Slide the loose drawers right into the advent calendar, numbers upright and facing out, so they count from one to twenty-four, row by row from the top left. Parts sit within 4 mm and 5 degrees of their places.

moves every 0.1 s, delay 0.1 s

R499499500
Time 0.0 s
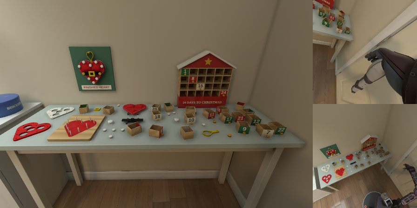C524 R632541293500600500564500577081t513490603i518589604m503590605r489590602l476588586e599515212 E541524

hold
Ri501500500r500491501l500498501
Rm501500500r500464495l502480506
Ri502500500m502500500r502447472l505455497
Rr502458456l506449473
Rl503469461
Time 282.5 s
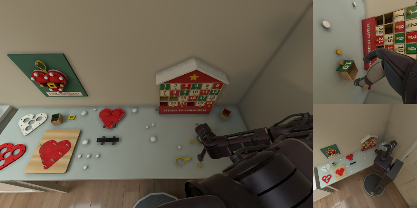C552 R561664335549582530448499586059t513503605i520575606m505575605r492534556l483533550e597577292 E474552

hold
hold
hold
R499509500
R499519500499501499500
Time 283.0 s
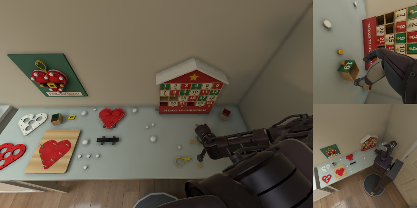C552 R561664335548582530448499586059t513503605i520575606m505575605r492534556l483533550e597578292 E474552

R499524499
R498522500t500503500i500497500m500496500
R498517499t500504500i500499500m500497500r500500499
R499510499t500503500i500497500m500497500
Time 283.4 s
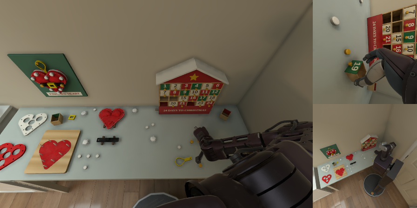C552 R561673335549582529449500586058t513504605i520575606m505575605r492534556l483533550e594585291 E474552

R500505499t500505500m500497500
Rt500500499m500499500
R499500500t500506500i500498500m500497500
Rt500504500i500496500m500495500
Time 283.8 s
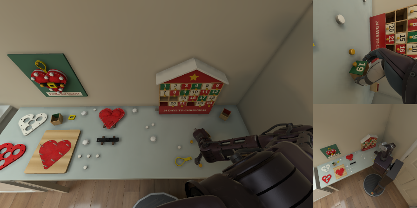C552 R561676335549582529449500586050t513509605i520572606m505571605r492534555l483533550e593587291 E474552

Rt500505500
Rt500504500i500496500m500495500
Rt500499500i500495500m500501500
Ri500498500
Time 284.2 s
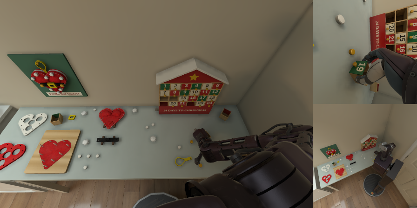C552 R561676335549582529449500586044t513512605i520568606m505567606r492534555l483533550e593587291 E474552

Rt500507499i500498499m500496499
Rt501516498i499496499m500492498r500500498l500500498
Rt501520497i499492499m500490498
Rr500500497l500500498
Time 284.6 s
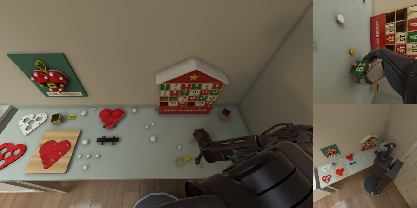C552 R561675335549582529449500586042t513512604i520567605m505567605r492534555l483533549e593587291 E474552

Ri499490499m500490498l501500498
Rr500500498
Rt501519496r500500498l500500498
hold
Rr500500498l500500498
R498494500
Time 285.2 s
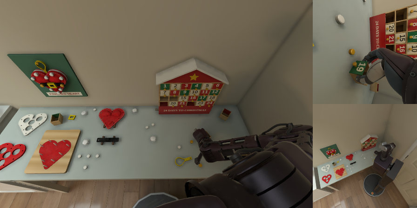C552 R561675335549582529449500586041t513513605i520567605m505566605r492534550l482533546e593587291 E474552

R497483501r500501498l500501498
R492473505500496500500
R483466511500488500500
R472469517500480500500
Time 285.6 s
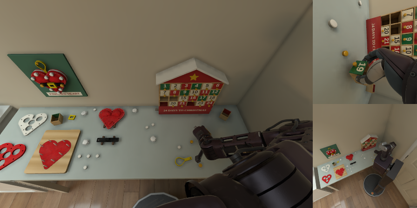C552 R559668336548582531446500584041t513513604i520567605m505566605r492534548l482534543e595583292 E474552

R462477522500475500500r499501499l500501499
R457485523500472500500
R456489522500471500500
R457490519501471500500
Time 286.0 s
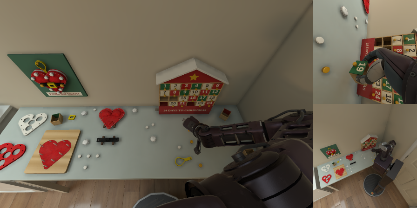C552 R544659345535582545420501561041t513513604i520567605m505566605r491535547l482535543e595578295 E474552

R456491516501471501500e490499515
R455491514500471501500
R452492514500471500500
R455493515500474500500
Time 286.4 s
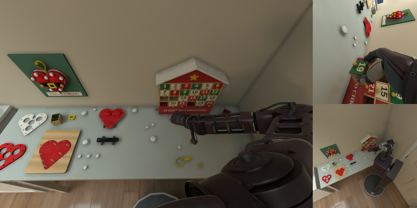C552 R525656352514582556403500524041t513513604i520567605m505566605r491535547l482535543e591578301 E474552

R463494518500479500500
R476496520500486500500
R486497521
R493498518
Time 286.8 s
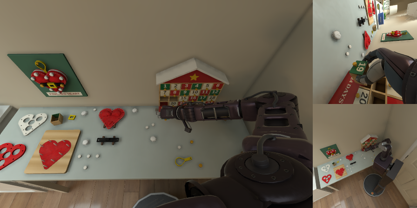C552 R512654359499582558400500498041t513513604i520567605m505566605r491535547l482535543e583577310 E474552

R497499511
R499500505
hold
R499499500
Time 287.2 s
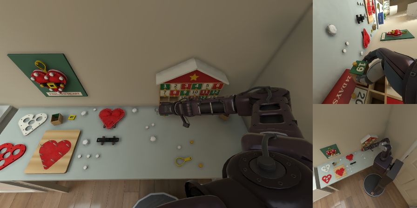C552 R511654363499582558400500498041t513513604i520567605m505566605r491535547l482535543e579576314 E474552

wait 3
R500499500
R501500502501498500500
R501500504
R500500505
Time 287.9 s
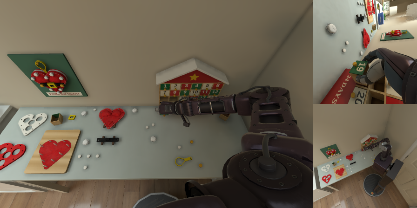C552 R511654364498581558400500497041t513513604i520567605m505566605r491535547l482535543e579576314 E474552

R499499505
R499499505
R500499505
R500500505
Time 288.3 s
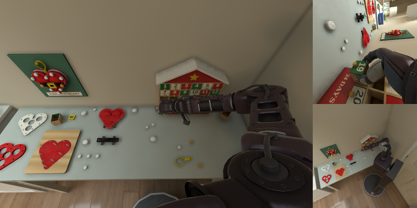C552 R511654367498581558400500496041t513513604i520567605m505566605r491535547l482535543e578575315 E474552

R499500505
R499499505
R499499505
R499499505
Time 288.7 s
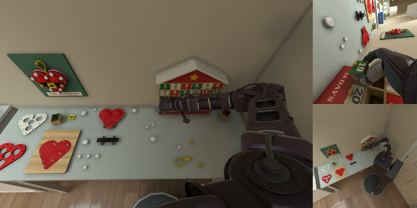C552 R511654369498581558400500496041t513513604i520567605m505566605r491535547l482535543e576575316 E474552

R499499505
R500499505
R500500505
R500500505
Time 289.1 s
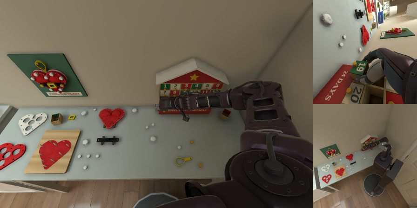C552 R511654371498581558400500496041t513513604i520567605m505566605r491535547l482535543e575574317 E474552

R499499505
R499499505
R499499504
hold
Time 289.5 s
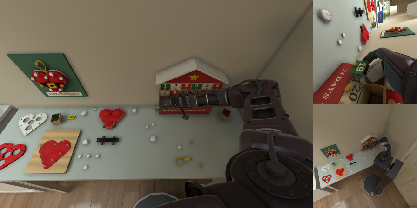C552 R511654374498581558400500496041t513513604i520567605m505566605r491535547l482535543e573574319 E474552

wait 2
Rt500510499i500495500m500494499
R500500499t500501500i500499500m500499500
Rt500498500i500502500m500502500
R500500498t500497500i500504500m500504500
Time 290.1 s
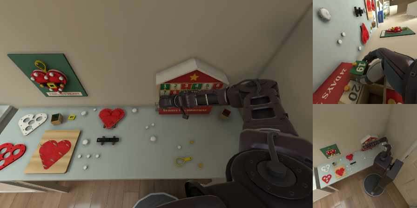C552 R511654374498581558400500496043t513511605i520567605m505567605r491535547l482535543e573573319 E474552

R499499496t500491500i500509500m500509500r500500501l500500501
R499499493l500499503
R499500488501500500500i500504500m500504500r500499505l501498505
R500500483503500500500t500498500r500499504l500499503
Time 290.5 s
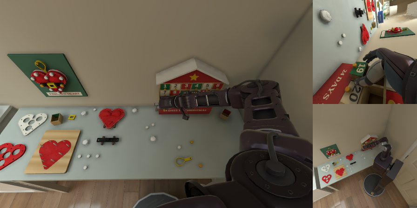C552 R511654373498581558400500496060t513504605i520576606m505576605r491535548l481534544e574574318 E474552

R500500481507500501500l500500502
R502500483510500501500r500500502l500500501
R507501488512501500500t500501500l501500501
R512501495512501500500r500500502l501500501
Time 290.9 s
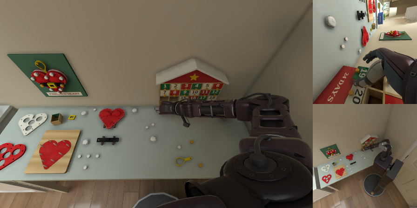C552 R511654366497575566400499497061t513502605i520576606m505576605r491534553l481533548e580580311 E474552

R515501499511501500500r500500502l500500501
R515501501510500500500l500500501
R510501505507500500500l500500501
R504500510504500500500
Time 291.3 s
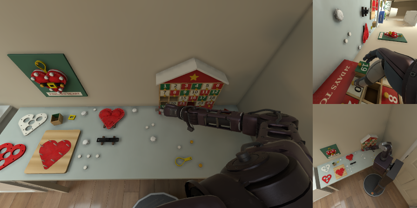C552 R518655366498565576400500497060t513503605i520576606m505576605r491534555l482533549e585588301 E474552

R499500514l501500501
R499499515
R499500513
R499499511
